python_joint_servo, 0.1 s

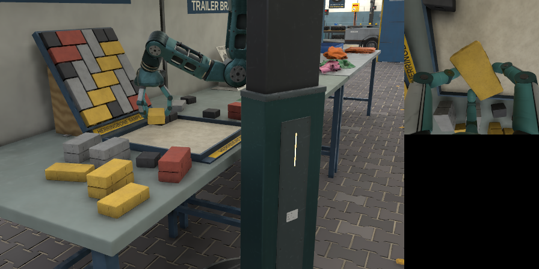R joints -65 -2 122 -34 -96 -130, 263 247 95, -1 1 -100, -100 -6 1, 63, tips 0 -33 150, 45 26 152, -29 17 150. Torso joints 787. Base. Camera -945 791 414, 81 -50 -29, -53 -85 -2
arm.servo_j([-1.128, -0.044, 2.123, -0.591, -1.671, -2.260])
arm.gripper.move(0.063)
arm.move_thumb(0.000, -0.033, 0.150)
arm.move_index(0.045, 0.026, 0.152)
arm.move_middle(-0.029, 0.017, 0.150)
torso.move(0.787)
base.move(0.000, 0.000, 0.000)

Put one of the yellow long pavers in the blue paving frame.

arm.servo_j([-0.995, -0.085, 2.166, -0.614, -1.688, -2.242])
arm.gripper.move(0.048)
arm.move_thumb(0.000, -0.019, 0.145)
arm.move_index(0.006, 0.004, 0.138)
arm.move_middle(-0.006, 0.004, 0.140)
